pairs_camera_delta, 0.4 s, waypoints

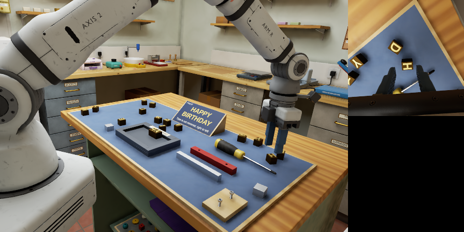R 284 83 694, -4 94 33, 18 33 -92, 40. Base. Camera 360, 5 -94 -33

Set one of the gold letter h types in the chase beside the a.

position x=-2 y=+10 z=+1 rotation rx=+0.0 ry=+0.1 rz=+0.0
